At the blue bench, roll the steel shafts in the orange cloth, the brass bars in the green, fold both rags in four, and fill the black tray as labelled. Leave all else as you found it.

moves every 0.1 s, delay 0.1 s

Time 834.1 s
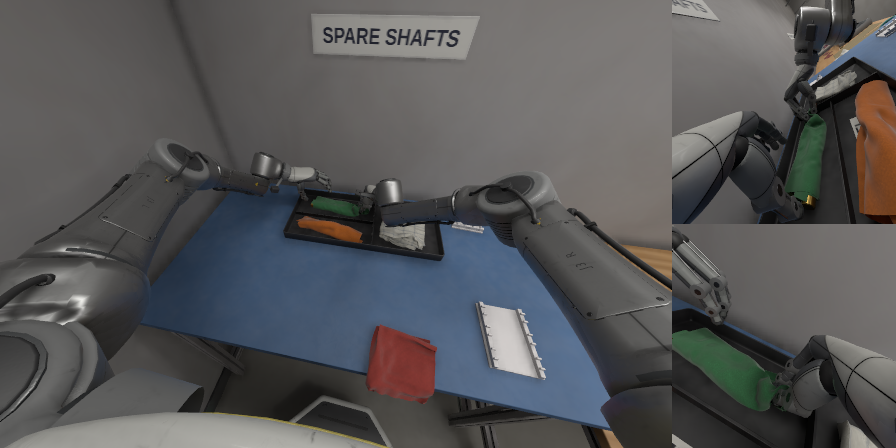C546 R525652418472596510511492599000t517540635i526554636m509554637r489551631e579564319 L481641425532593516409535479085t510499634i525398636m506399635r488398631e420562340 E512546

Rt506542477 L500509495503506499500
Rt506542477 L500508496
Rt506542477 L501508496501501500500
Rt506542477 L501507497
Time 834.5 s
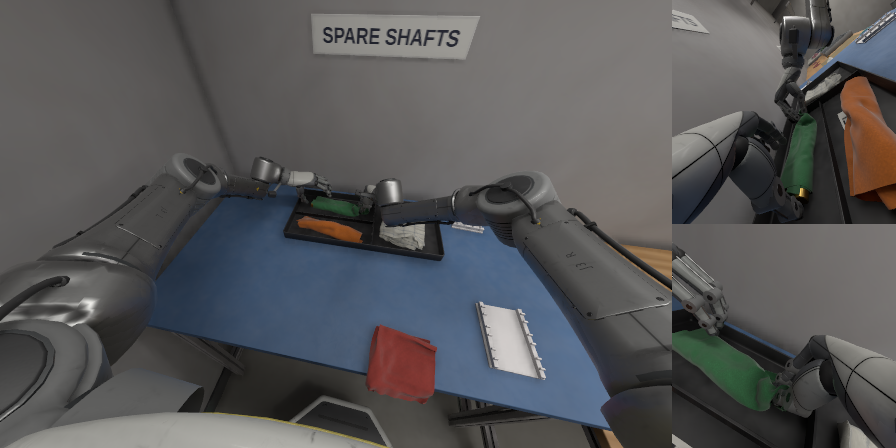C546 R525652418472596510511492599000t517540635i526554636m509554637r489551631e579564319 L480645425535592517408537488085t510499634i525398636m506399635r488398631e423569340 E512546

Rt506542477 L500507497
Rt506542477 L500505497
Rt506542477 L501503497
Rt506542477
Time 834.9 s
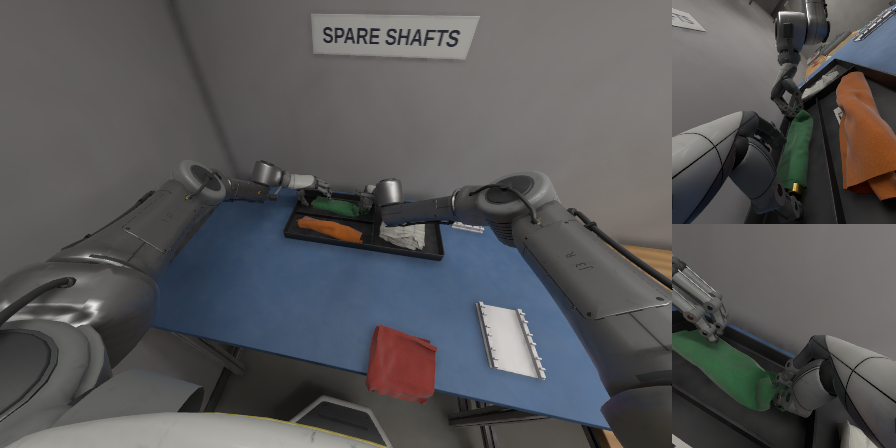C546 R525652418472596510511492599000t517540635i526554636m509554637r489551631e579564319 L480649425535592517408537488085t510499634i525398636m506399635r488398631e425573339 E512546

Rt506542477
Rt506542477
Rt506542477
Rt506542477
Rt506542477
Rt506542477
Rt506542477 L501498496
Rt506542477
Rt506542477
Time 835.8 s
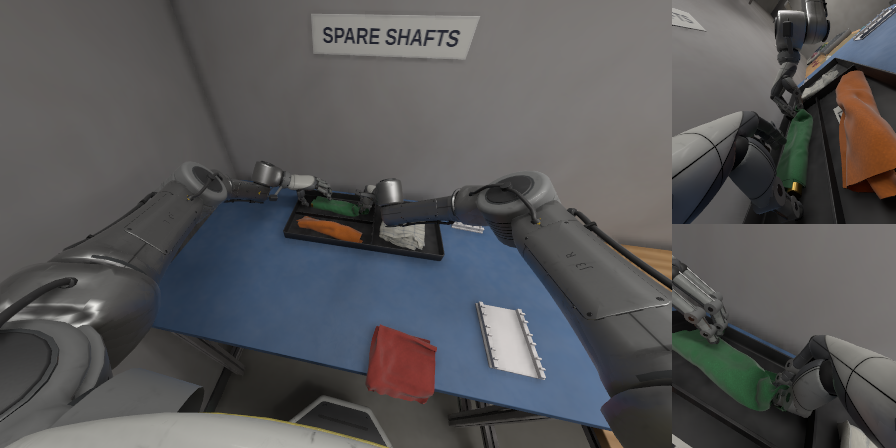C546 R525652418472596510511492599000t517540635i526554636m509554637r489551631e579564319 L480649425535592517408537488085t510499634i525398636m506399635r488398631e425573339 E512546

Rt506542477
Rt506542477
Rt506542477
Rt506542477 L501498496
Rt506542477 L501498496500500499500
Rt506542477 L502497496
Rt506542477 L503497496501501497500
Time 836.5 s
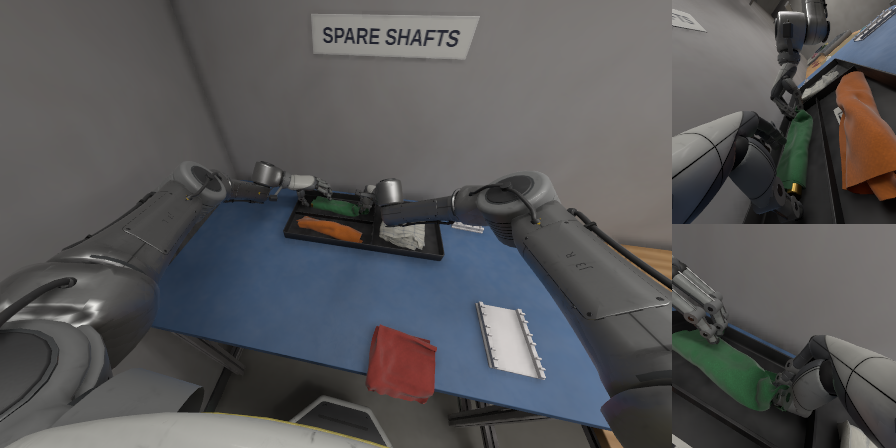C546 R525652418472596510511492599000t517540635i526554636m509554637r489551631e579564319 L481649424536592517408538488085t510499634i525398636m506399635r488398631e425573339 E512546

Rt506542477 L503497496501501496500
Rt506542477 L503498495501501495500
Rt506542477 L504497495501501495500
Rt506542477 L504497495501501495500
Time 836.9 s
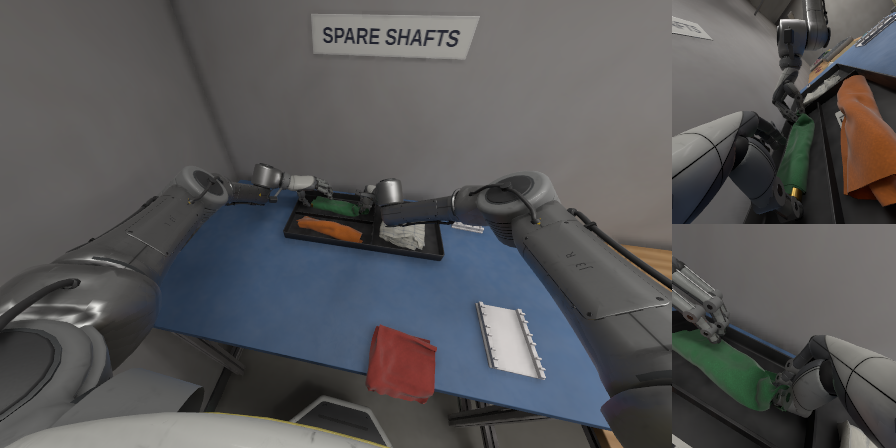C546 R525652418472596510511492599000t517540635i526554636m509554637r489551631e579564319 L482648424541589518410543490085t510499634i525398636m506399635r488398631e425575339 E512546

Rt506542477 L504497495501501495500
Rt506542477 L505497494501501495500
Rt506542477 L506497494501502495500t500499500
Rt506542477 L505497494501502496500
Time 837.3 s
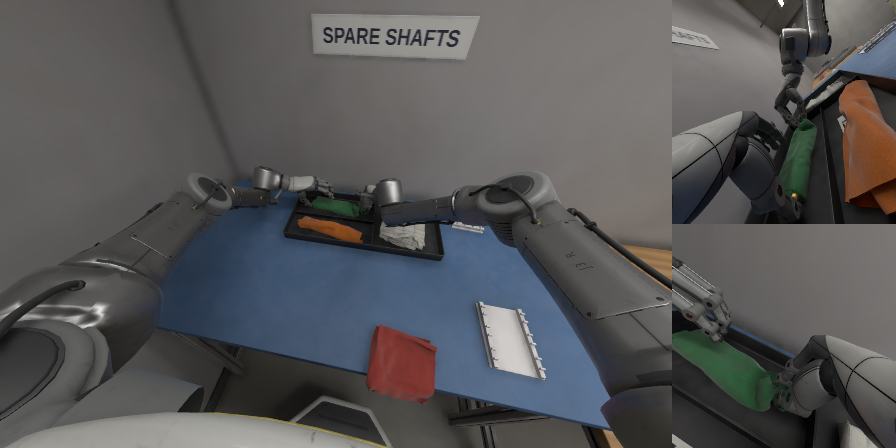C546 R525652418472596510511492599000t517540635i526554636m509554637r489551631e579564319 L484648424549586518414550493086t510500634i525398636m506399635r488398631e428580338 E512546

Rt506542477 L506497493501501496500
Rt506542477 L506496493501501495500
Rt506542477 L505496494501501495500t500498500e513517496
Rt506542477 L505497493500501496500e516520496
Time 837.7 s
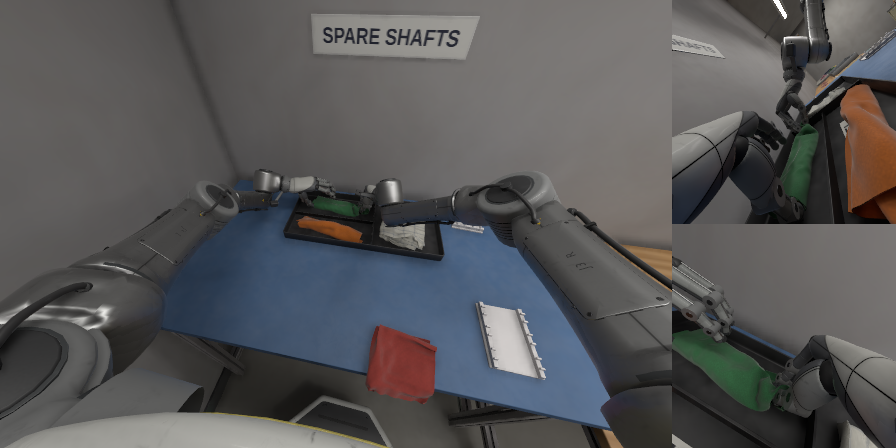C546 R525652418472596510511492599000t517540635i526554636m509554637r489551631e579564319 L486647423554582518417556495086t510501634i525398636m506399635r488398631e431584337 E512546

Rt506542477 L506497493500501496500e518519495
Rt506542477 L506497492500501496500e518514496
Rt506542477 L506496492501501496500t500497500e513507499
Rt506542477 L505496492501501497500e508502500
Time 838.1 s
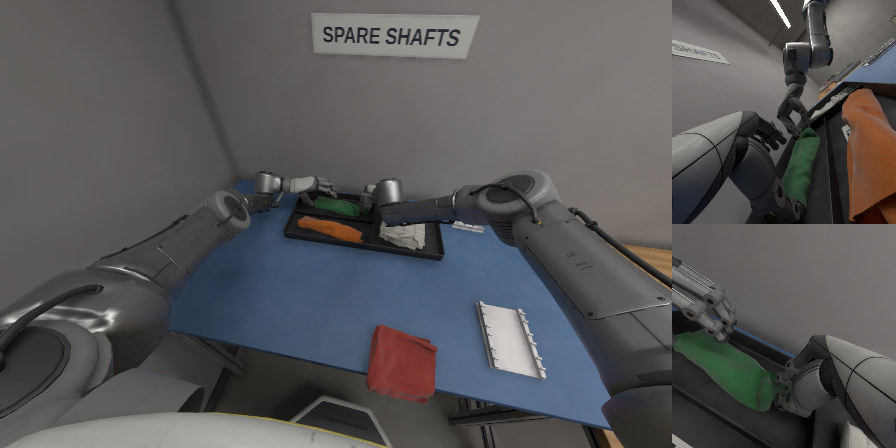C546 R525652418472595510511492599000t517540635i526554636m509554637r489551631e579564319 L488646422559579517420560497086t510501634i525398636m506399635r488398631e436589336 E512546

Rt506542477 Le505501500
Rt506542477
Rt506542477
Rt506542477
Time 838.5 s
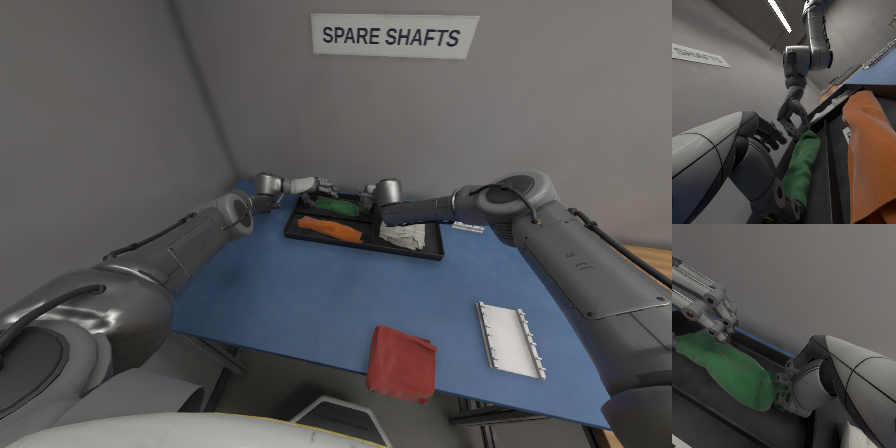C546 R525652418472596510511492599000t517540635i526554636m509554637r489551631e579564319 L488646422560578517421561497085t510500633i525398636m506399635r488398631e437589335 E512546

Rt506542477
Rt506542477
Rt506542477 Lt500497501
Rt506542477
Rt506542477 L500497495500500501500
Rt506542477 L497498496499499503500e493492502
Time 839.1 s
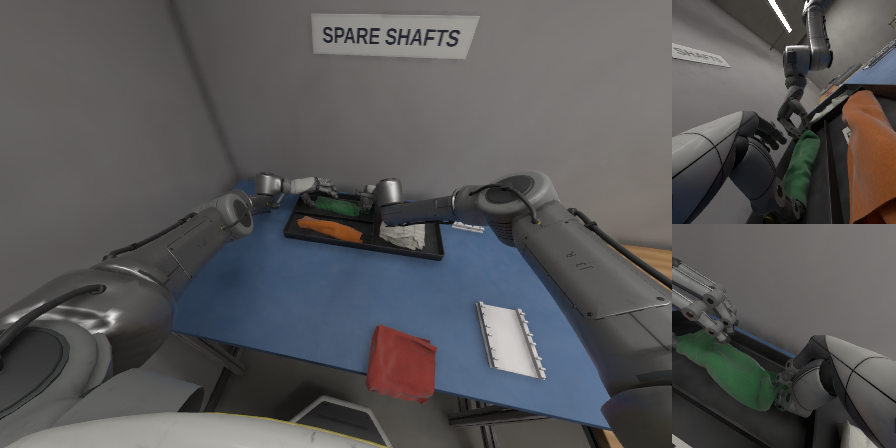C546 R525652418472596510511492599000t517540635i526554636m509554637r489551631e579564319 L488646422560578517421561497085t510499634i525398636m506399635r488398631e437589336 E512546

Rt506542477 L496498497499498505500e486485505
Rt506542477 L495497497499498506500t500500499e485484505
Rt506542477 L494496497499498506500t500502499
Rt506542477 L494497498499498506500t500503500
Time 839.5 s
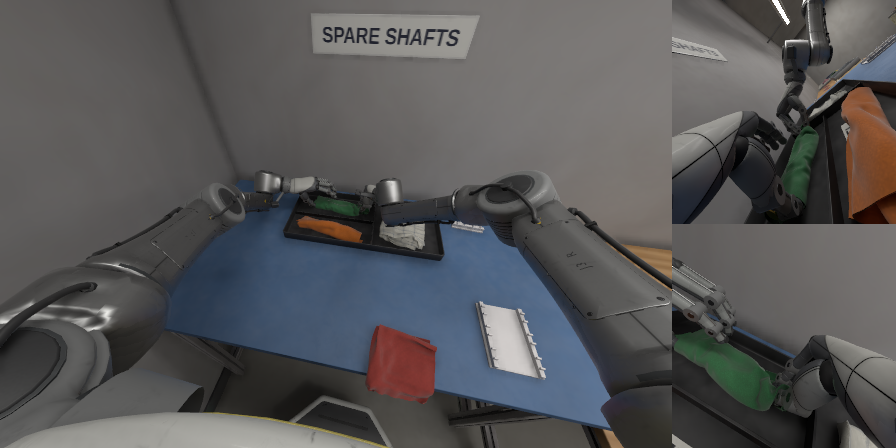C546 R525652418472596510511492599000t517540635i526554636m509554637r489551631e579564319 L486647423554582517417556495082t511497634i525398636m506399635r488398631e430581338 E512546

Rt506542477 L494498500499498506500
Rt506542477 L495499501498498507500t500501500
R501499498t506542477 L496499502498498507500
Rt506542477 L497499502499498507500
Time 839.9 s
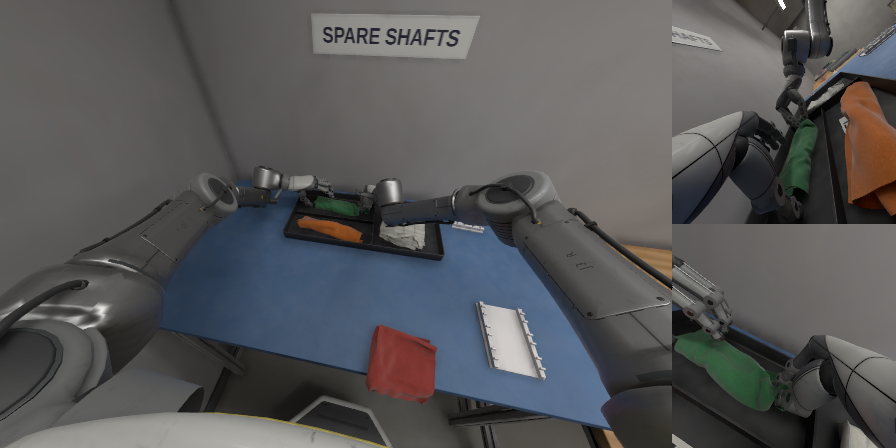C546 R525652418472596510511492599000t517540635i526554636m509554637r489551631e579564319 L483647424547587517413549492085t510500634i525398636m506399635r488398631e430579338 E512546

Rt506542477 L498499502499499506500
Rt506542477 L498498500499499505500
Rt506542477 L501498498500499503500
Rt506542477
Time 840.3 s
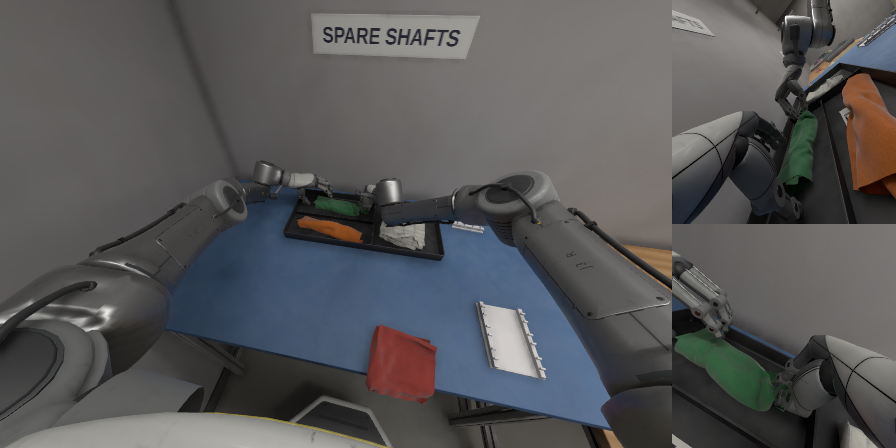C546 R525652418472596510511492599000t517540635i526554636m509554637r489551631e579564319 L481648427539591516409541489085t510500634i525398636m506399635r488398631e435583338 E512546

Rt506542477 L501497494500500501500
Rt506542477 L500497494
Rt506542477
Rt506542477
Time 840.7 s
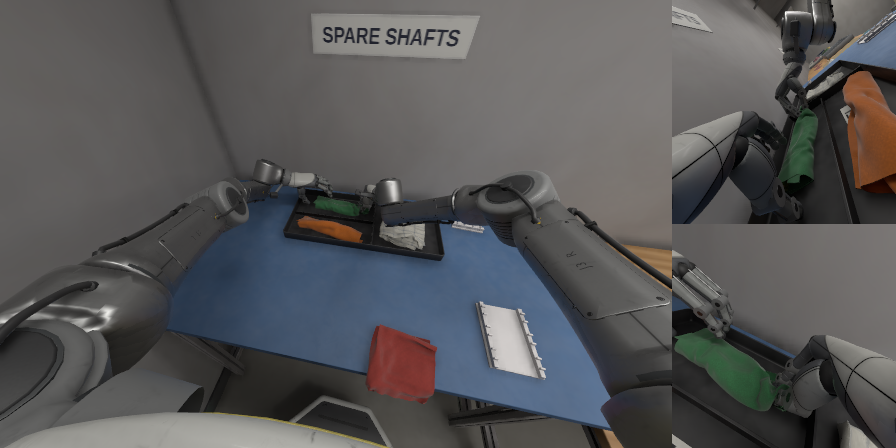C546 R525652418472596510511492599000t517540635i526554636m509554637r489551631e579564319 L481648428538591516409540488085t510500634i525398636m506399635r488398631e435583338 E512546

Rt506542477
Rt506542477
Rt506542477
Rt506542477
Rt506542477 L501496495500499500500
Rt506542477 L502496497500498499500
Rt506542477 L503496500500495498500
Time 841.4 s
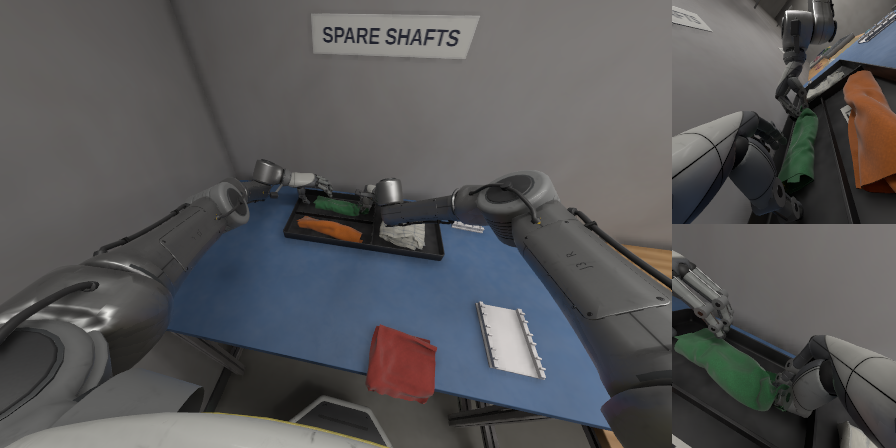C546 R525652418472596510511492599000t517540635i526554636m509554637r489551631e579564319 L481648428538591516409540487085t510500634i525398636m506399635r488398631e436583338 E512546

Rt506542477 L503497503500493497500
Rt506542477 L503497506500491497500
Rt506542477 L504497507500490497500e500502500
Rt506542477 L505496507500490496500e499499499
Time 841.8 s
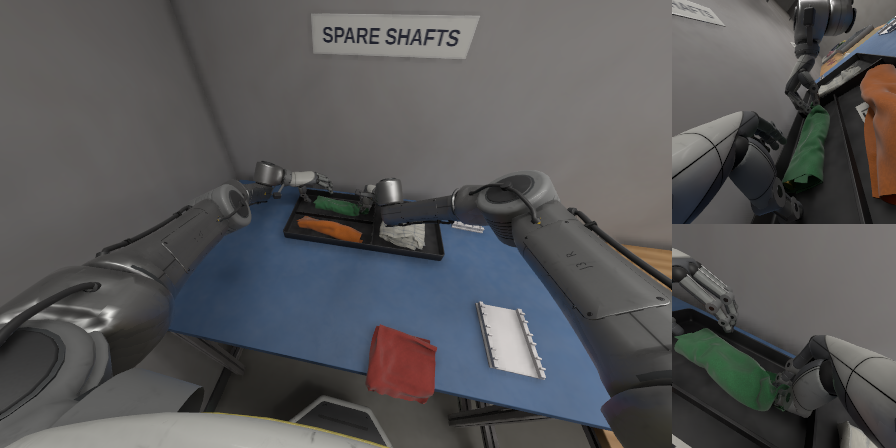C546 R525651418472596510511492599000t517540635i526554636m509554637r489551631e579564319 L482648433540589520413544476085t510500634i525398636m506399635r488398631e436584337 E512546

Rt506542477 L504495506500490496500e498499501
Rt506542477 L505496503500492495500e500500499
Rt506542477 L506497500501494494500e500502498
Rt506542477 L506496497502496494500e499504498
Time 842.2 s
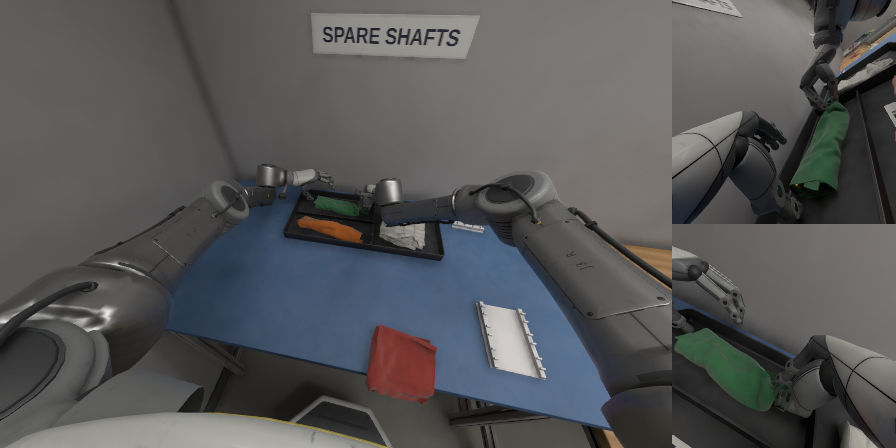C546 R525651418472596510511492599000t517540635i526554636m509554637r489551631e579564319 L484647436544586525420550467085t510500634i525398636m506399635r488398631e435583338 E512546

Rt506542477 L506495495502497494500e498505498
Rt506542477 L506496493501499494500e502508496
Rt506542477 L506497492501500494500e506510496
Rt506542477 L506496492500500495500e509511497
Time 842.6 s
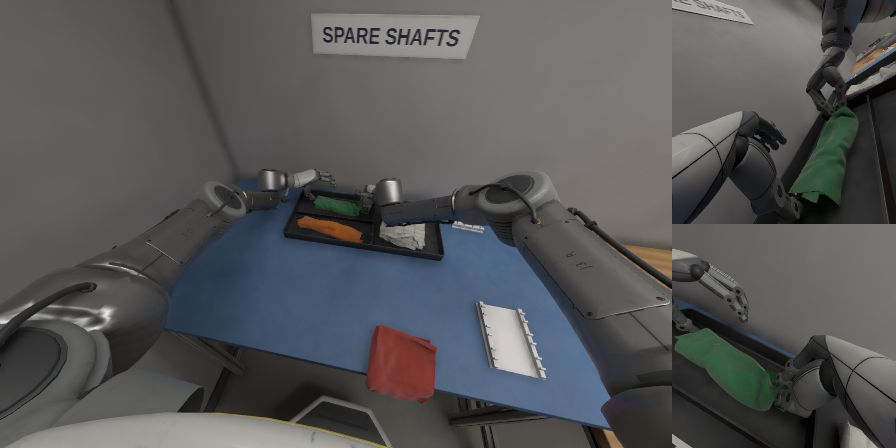C546 R525651418472596510511492599000t517540635i526554636m509554637r489551631e579564319 L487646436551582527426557466085t510500634i525398636m506399635r488398631e434584337 E512546

Rt506542477 L506496492500500496500e509512497
Rt506542477 L506497492500501497500e513514496
Rt506542477 L506497492500501497500e516514496
Rt506542477 L508496492499501497500e516509497
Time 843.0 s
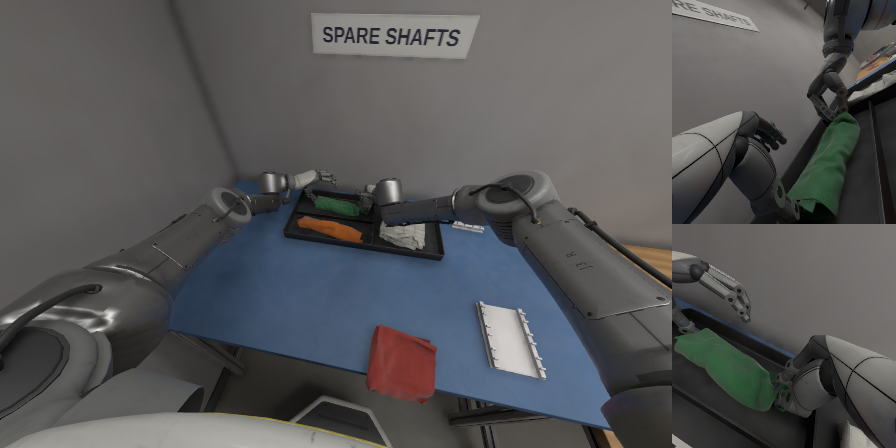C546 R525651418472596510511492599000t517540635i526554636m509554637r489551631e579564319 L489646436555579526428561467086t510501634i525398636m506399635r488398631e437588336 E512546

Rt506542477 L507496491499501497500e512502500
Rt506542477 L505496492500501497500e509496501
Rt506542477 L504497492t500498501e507495503
Rt506542477 Le505496502
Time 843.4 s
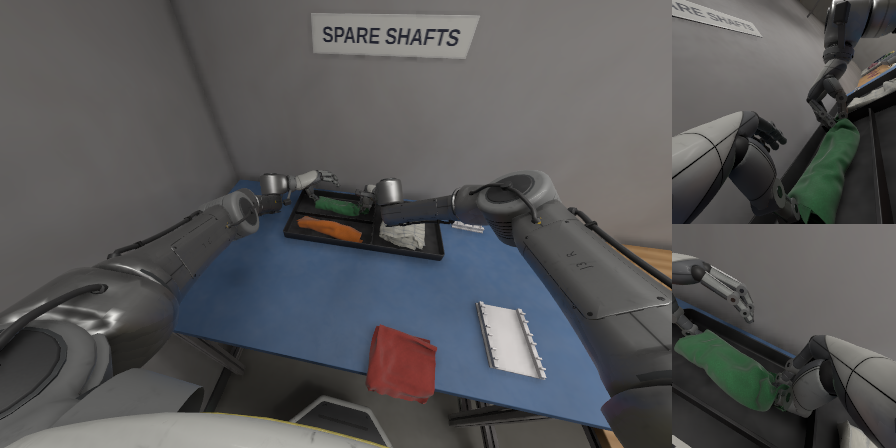C546 R525651418472596510511492599000t517540635i526554636m509554637r489551631e579564319 L491645435559577525430564467087t510501634i525398636m506399635r488398631e441587337 E512546

Rt506542477 L502497494t500497501
Rt506542477
Rt506542477
Rt506542477 Lt501497500
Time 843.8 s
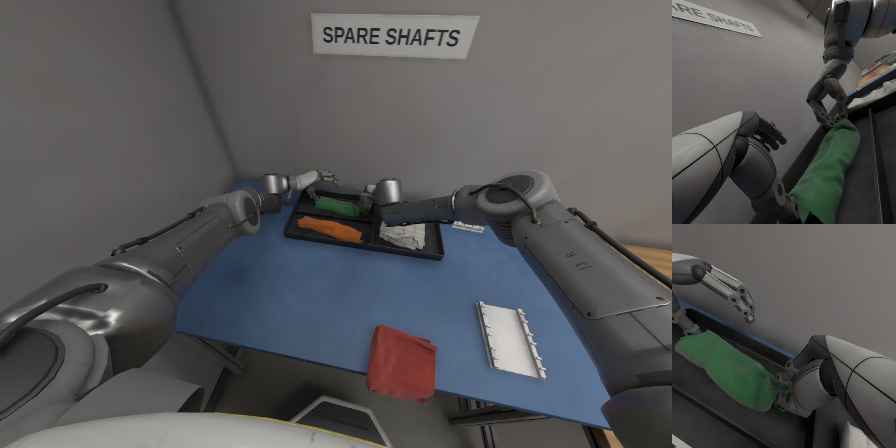C546 R525652418472596510511492599000t517540635i526554636m509554637r489551631e579564319 L491646435558577525430563467086t510501634i525398636m506399635r488398631e442587337 E512546

Rt506542477
Rt506542477 L501497494500500499500t501497500
Rt506542477 Le501502499
Rt506542477
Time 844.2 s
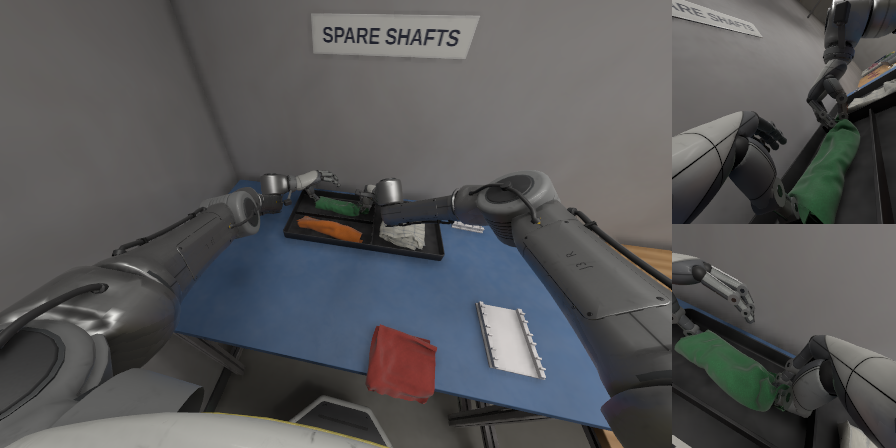C546 R525652418472596510511492599000t517540635i526554636m509554637r489551631e579564319 L491646435559577525430564467085t510500634i525398636m506399635r488398631e442587337 E512546

Rt506542477
Rt506542477
Rt506542477
Rt506542477 Lt501497500
Rt506542477
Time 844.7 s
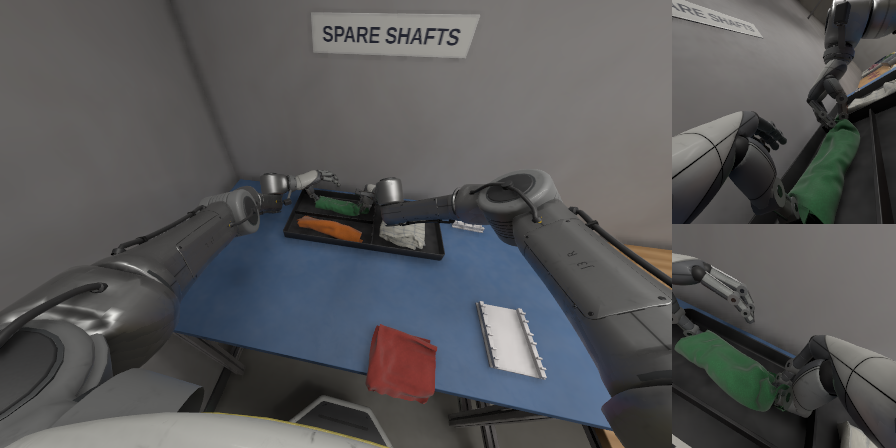C546 R525651418472596510511492599000t517540635i526554636m509554637r489551631e579563319 L491645435559577525430564467085t510500634i525398636m506399635r488398631e442586337 E512546

Rt505537482i494481491m497489493r500503500
Rt501516493i498499498m499505498r500509500 Le500504497
Rt498490499i500520501m499522501r500529502 L499497495500499501500
Rt497479500i500525500m499521500r500530501 L496497496500499502500
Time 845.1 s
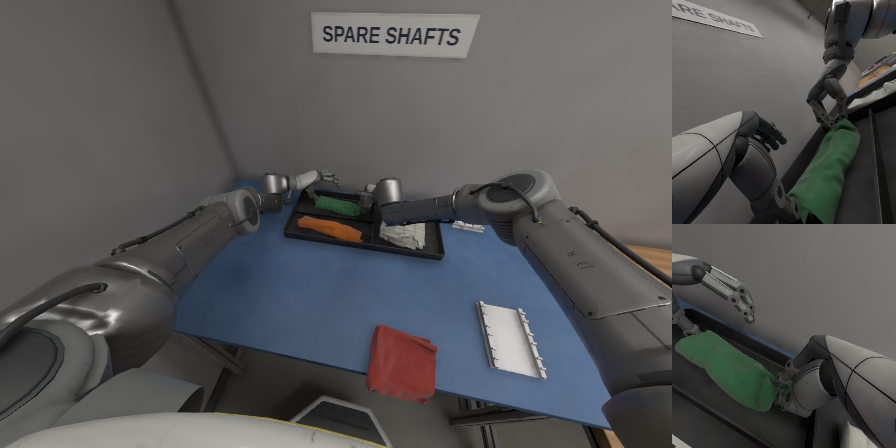C546 R525651418472596510511492599000t517541634i526555636m508557636r489554631e579563319 L491645435559577525430564467085t510500633i525398636m506399635r488398631e441587337 E512546

Rt496474500i499522499m498517498r500519499 L495497495501499503500e491484505
Rt498486500i499513499m499510498 L495497495501499503500t500501500e488483504
Rt499496500i499504499m499505499 L496495495501499503500t500502500e489489503
Rt500501500 L495497495500499503500e492497501
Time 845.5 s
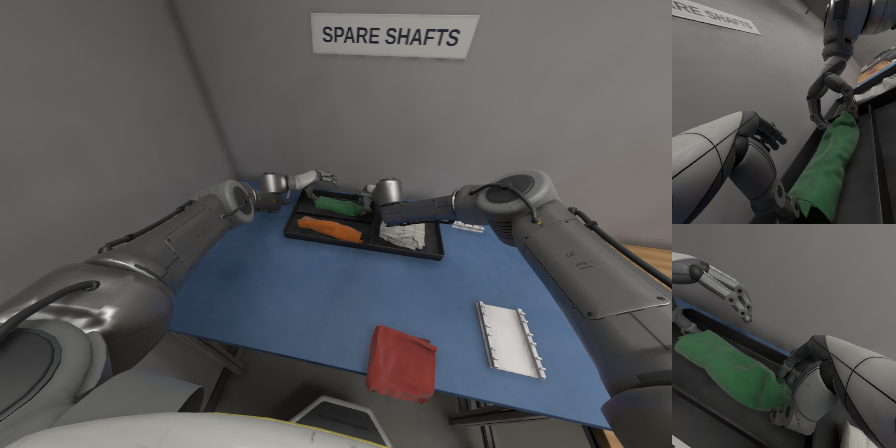C546 R525651418472596510511492599046t513519634i525582635m507580635r488582631e579564319 L489646435555579526428561467083t511498634i525398636m506399635r488398631e436580339 E512546

Ri500499500 L495496496500499503500e494497501
Rt500501500 L495498496500500503500t500501500e498500499
L496498496500500504500e499502500
L496498496500500504500e499502499
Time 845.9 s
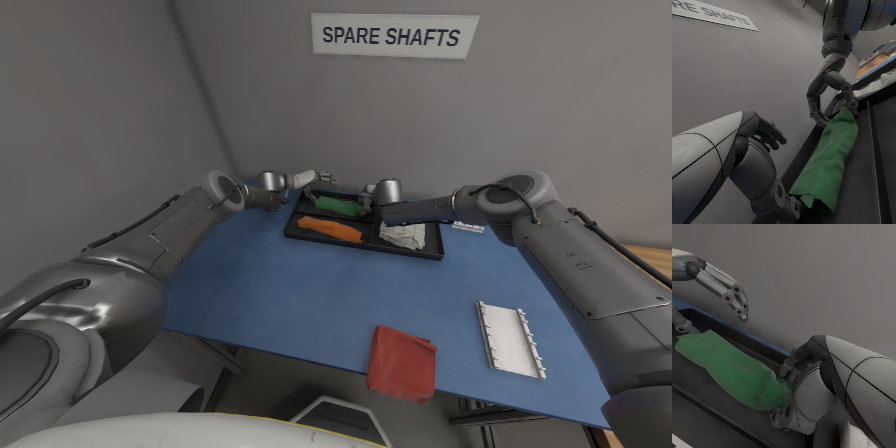C546 R525651418472596510511492599045t514520634i525581635m506581635r488582631e579564319 L486646435552581527426558466085t510499634i525398636m506399635r488398631e433577340 E512546

L495497496500500504500e499502499
L496498496500500504500e500503499
R501498497 L497498496499501504500e502503498
L497498496499501504500e503504498
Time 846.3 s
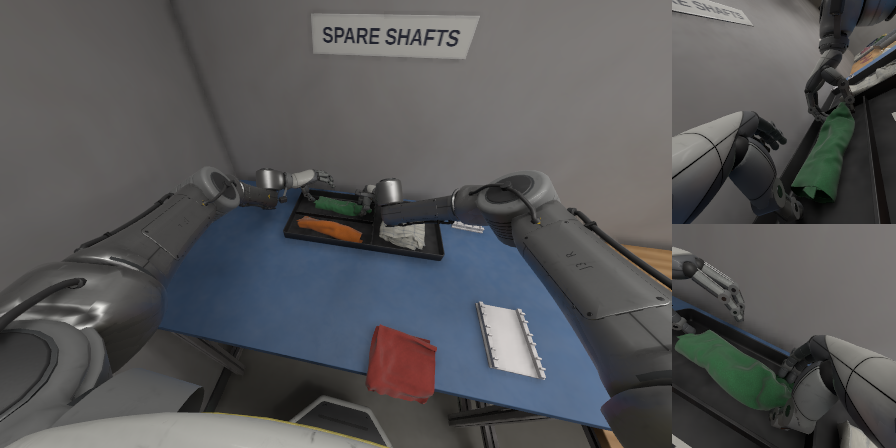C546 R525652418472596510511492599045t514520634i525581635m506581635r488582631e579564319 L485646435548584526423554466085t510500634i525398636m506399635r488398631e431576340 E512546

L496497496500501504500e501503499
R501497498 L496496496500501504500e502504499
R501495497 L497496495500501504500e501504500
R501491497 L499494495500502503500
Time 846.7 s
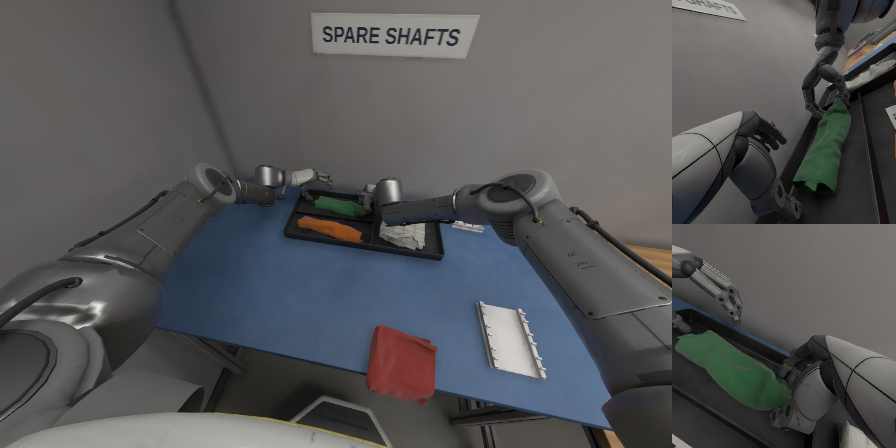C546 R525651417472596510511492599045t514520634i525581635m506581635r488582631e579563319 L482646435543587525419549467085t510500634i525398636m506399635r488398631e429574340 E512546

R502488497 L499492494500502502500
R502486497 L500490494500503501500
R502484497 L499489494500503500500e502506499
R500485496 L499489494500503500500e501508498
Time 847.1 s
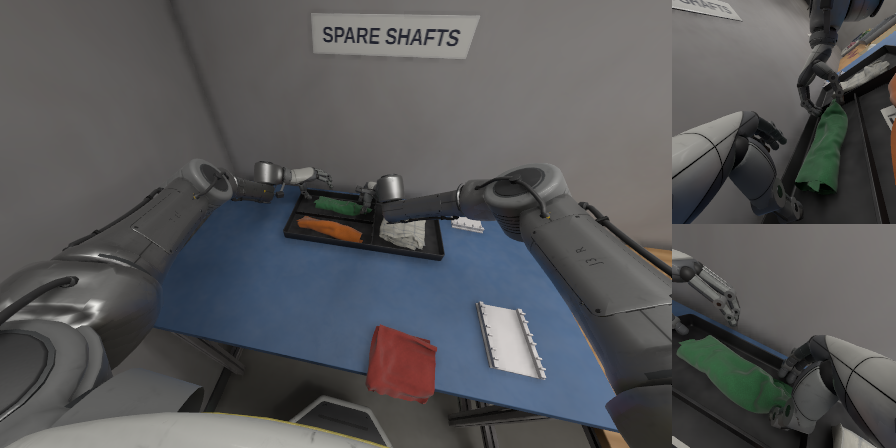C546 R525647417472596511511492599045t514520634i525581635m506581635r488582631e581560319 L482644434541588524417547469085t510500634i525398636m506399635r488398631e428572340 E512546

R501485497 L498490494500503500500
R501486496 L500490494500503500500
R502488497 L501491494500503501500
R501491497 L501493494
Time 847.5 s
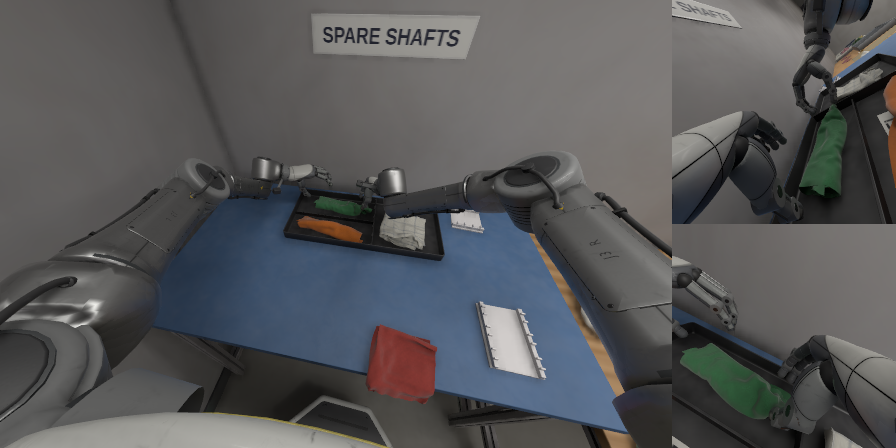C546 R526641417472596511511492599045t514520634i525581635m506581635r488582631e583554320 L482640433542588522416547474085t510500634i525398636m506399635r488398631e427571340 E512546

R502494498 L500495495500501500500
hold
hold
hold
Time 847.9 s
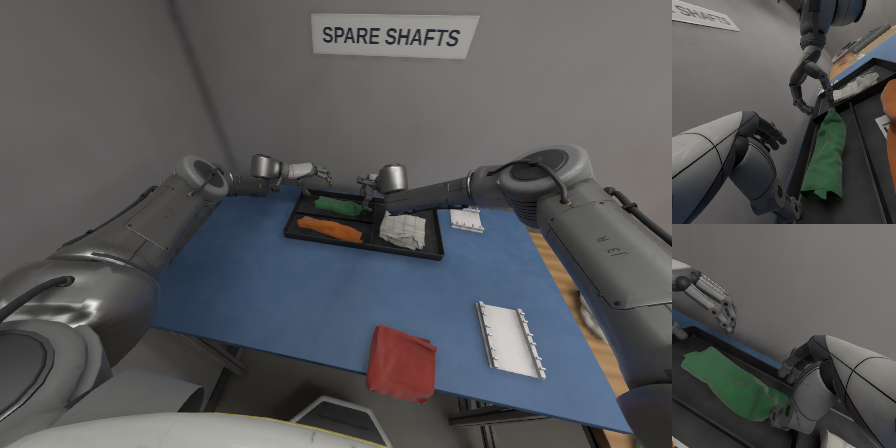C546 R526639417472596510511492599045t514520634i525581635m506581635r488582631e583553320 L481639433542588521415547475085t510500634i525398636m506399635r488398631e427570340 E512546

R501493497t499496500i500504500m500504500r500504500 L500493496t501496500i500503500m500503500r500505500
R501487496t499493500i500508500m500508500r500508500e496487501 L500486495t501495500i500504500m500505500r500506500
R501478493501500499500t498490500i500510500m500510500r500510500e501481500 L501477492500498500500t501495500i500504500
R502472490502499498500t498490500i500510500m500510500r500510500 L503472487500497500500t500496500i500501500m500501500
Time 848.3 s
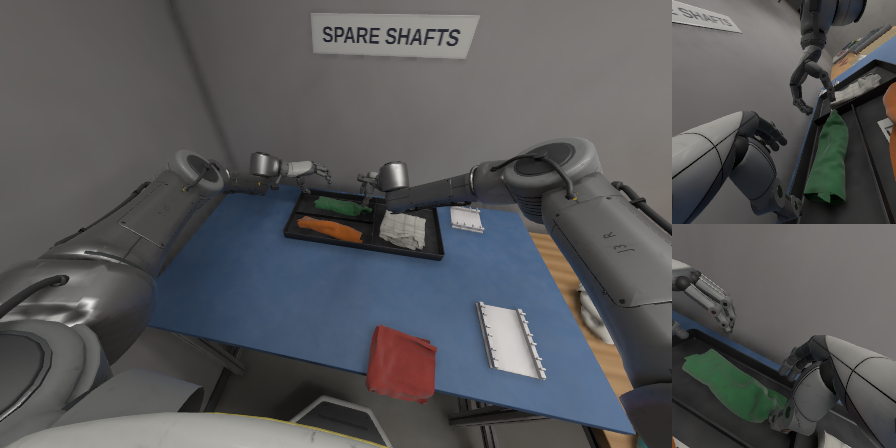C546 R526636416472596511511492599055t513515634i525587635m506587635r488588631e583550319 L481636432542588521415547475078t511496634i525402636m506402635r488403631e425567340 E512546

R505472484504498497500 L505471480500493499500t501487500i500507500m500503500
R509475478507497496500 L508474473500490499500t500499500i500502500m500501500
R510483475509496495500 L512482469499487498500
R511489475510495494500 L514488468499487498500
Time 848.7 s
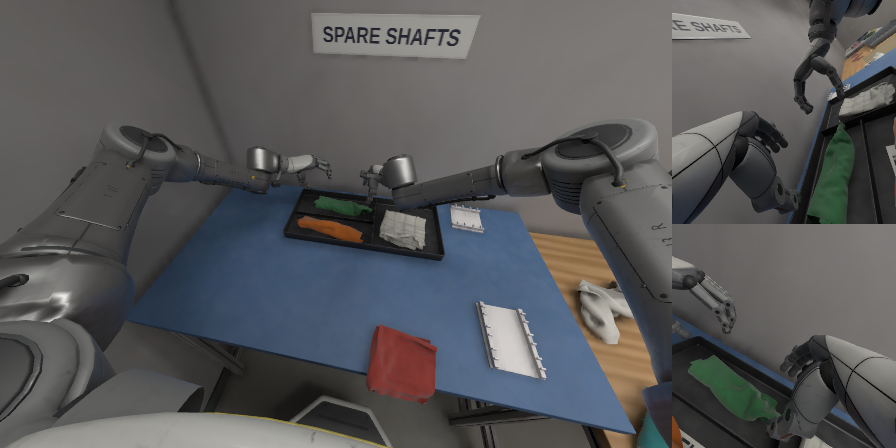C546 R529624409478596519507482598072t511507634i525595635m506595635r488596631e595543316 L484625424540588527421548463070t512491634i525405636m506404635r488404631e405552335 E512546

R511494475509494494500e526506489 L514494467499487498500
R510495477509495495500e523504489 L513494469499488499500e469566470
R510496477509495495500 L511492471499487499500e482571470
R512495474510495494500 L513491470500485498500
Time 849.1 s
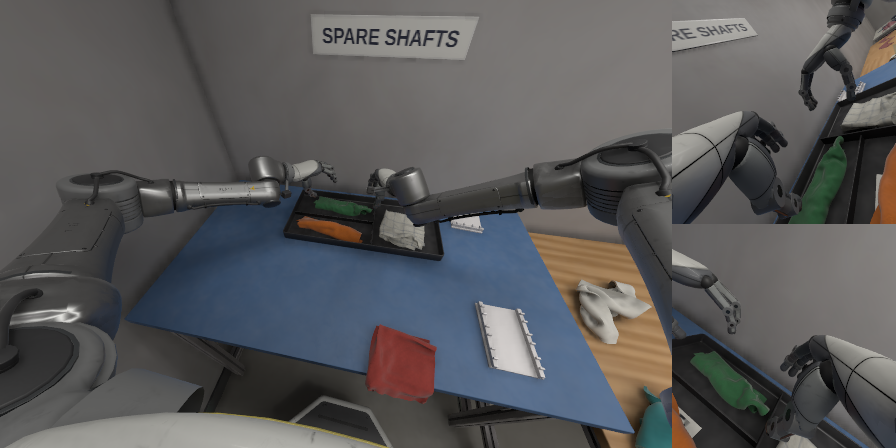C546 R532622401483594530499470595072t511507634i525595635m506595635r488596631e604543313 L489623413537588531428548450072t511493634i525405636m506404635r488404631e392568326 E512546

R514492471511494493500 L514490466500483497500
R514494470511494493500 L514491466500483497500
R512494473510495494500 L514491469500485498500
R509496480508496496500e512503491 L512494477500488498500
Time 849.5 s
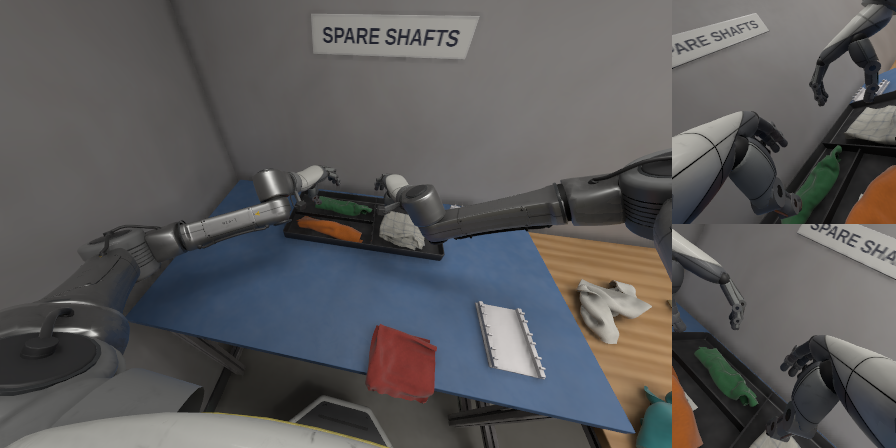C546 R538619391489589543488456589072t511507634i525595635m506595635r488596631e614545307 L493619401531587538443549434072t511493634i525405636m506404635r488404631e391595314 E512546

R506498488505497497500e509503494 L509496485500492499500
R503500494e505503497 L505498492
Re502503499 L503498496501499500500
R501500498500500500500
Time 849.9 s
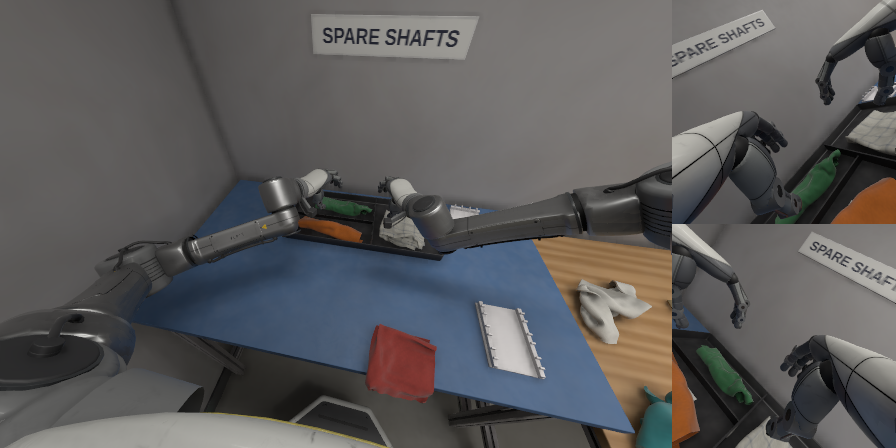C546 R540618387491587549484450585072t511507634i525595635m506595635r488596631e618546304 L495618396528587541450550429072t511493634i525405636m506404635r488404631e395603311 E512546

hold
R500499498
hold
hold
R500499500 L501500501
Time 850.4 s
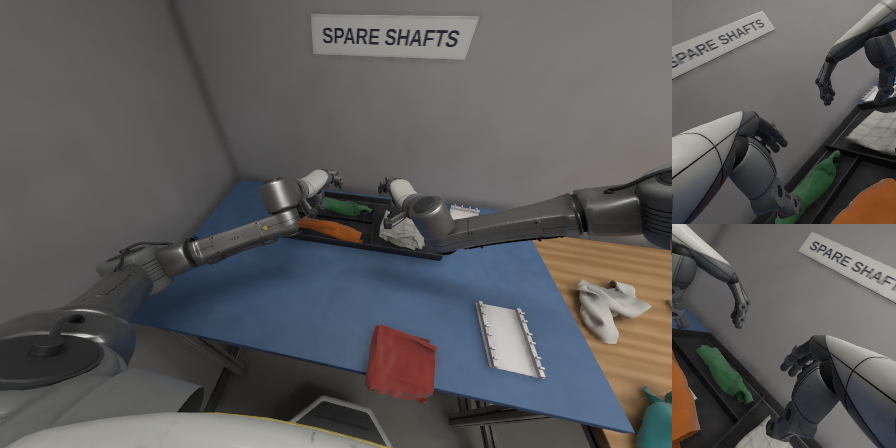C546 R540618387491587549484450585072t511507634i525595635m506595635r488596631e618547304 L496618395528586541450550429072t511493634i525405636m506404635r488404631e395604310 E512546

hold
hold
hold
hold
B494498500
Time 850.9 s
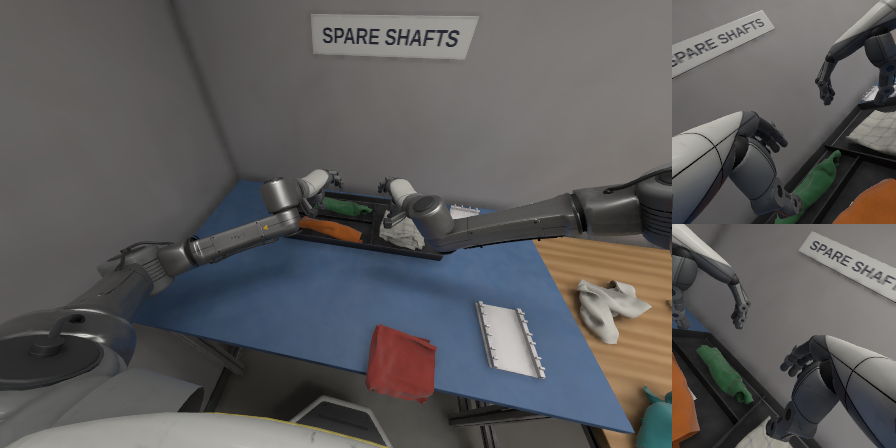C546 R540618387491587549484451585072t511507634i525595635m506595635r488596631e618547304 L496618396528587541450550429072t511493634i525405636m506404635r488404631e395604311 E512546

B485495500
L501498497500500500500 B473490500
B463486501
B453483501
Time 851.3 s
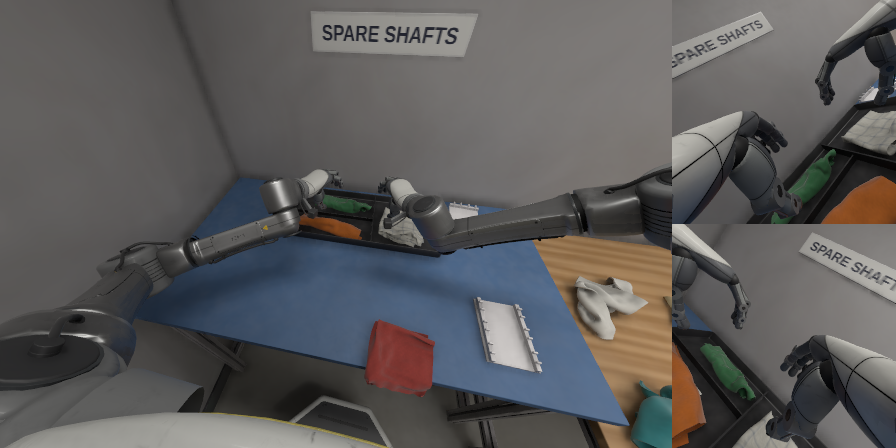C547 R540619386491587548484451586072t511507634i525595635m506595635r488596631e619546299 L496619395528587541450550429072t511493634i525405636m506404635r488404631e396604306 E512546

L501497496 B446481501
B440478500
B436477501
B434476501
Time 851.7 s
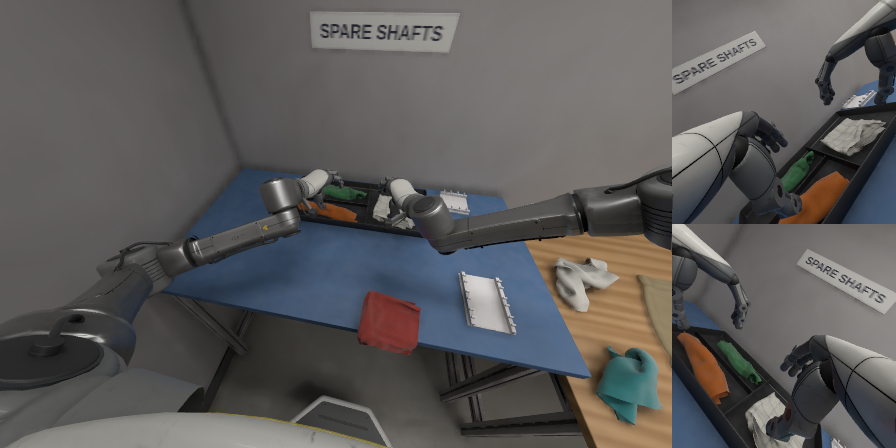C546 R540618387491587549484451585072t511507634i525595635m506595635r488596631e619547300 L496618396528587541450550429072t511493634i525405636m506404635r488404631e396604307 E512546

B435476501
B438477500
R500500500 B442479500
B449482501
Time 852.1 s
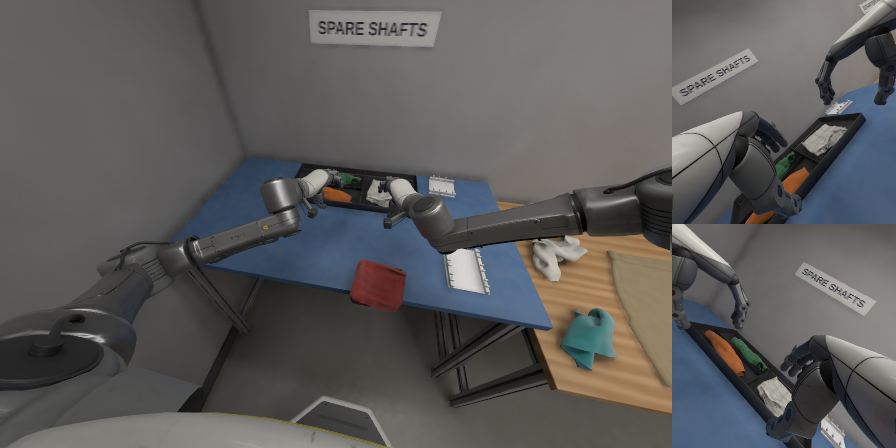C546 R540618388491587549484450585072t511507634i525595635m506595635r488596631e619547302 L496618396528587541450550429072t511493634i525405636m506404635r488404631e396604309 E512546

B457485501
B467488500
B477492500
B489496500
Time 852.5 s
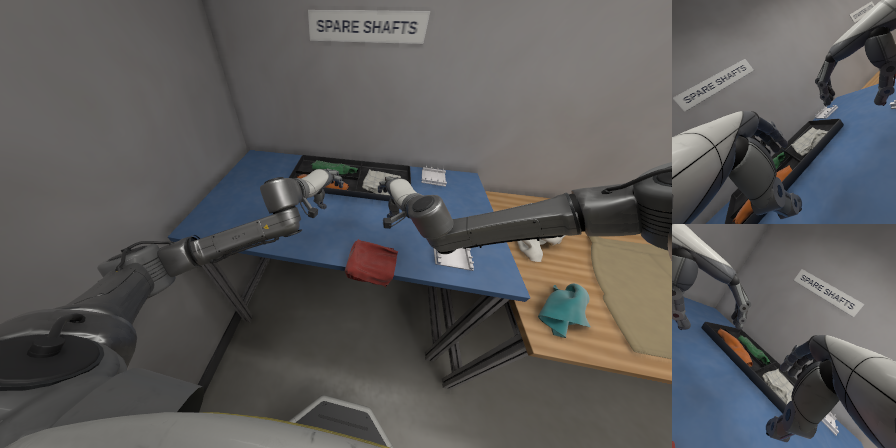C546 R540618388491587549484450585072t511507634i525595635m506595635r488596631e618547305 L496618397528586541450550429072t511493634i525405636m506404635r488404631e396604311 E512546

hold
hold
hold
hold
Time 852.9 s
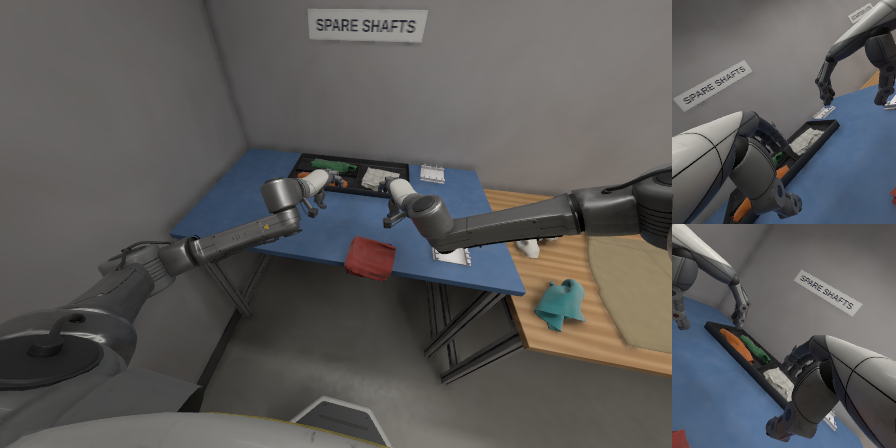C546 R540619388491587548484451585072t511507634i525595635m506595635r488596631e618547304 L496619396528587541450550429072t511493634i525405636m506404635r488404631e396604310 E512546

hold
hold
hold
hold
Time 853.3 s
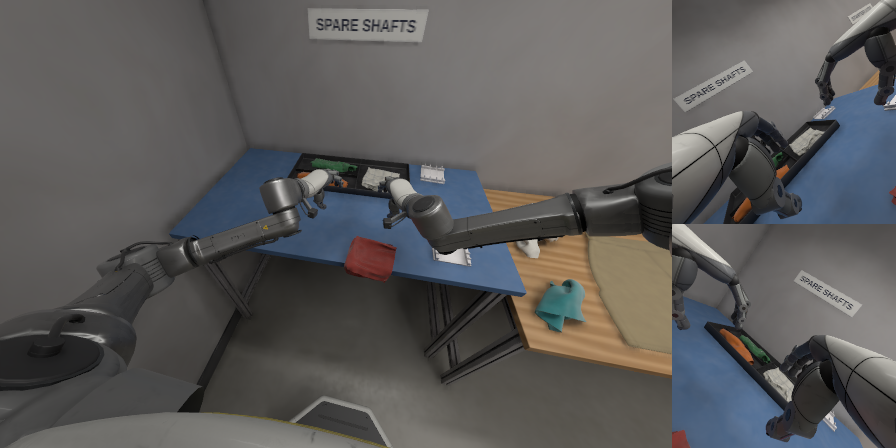C546 R540618387491587549484450585072t511507634i525595635m506595635r488596631e618547304 L496618396528587541450550429072t511493634i525405636m506404635r488404631e395604311 E512546

hold
hold
Le500496503
Le495485508
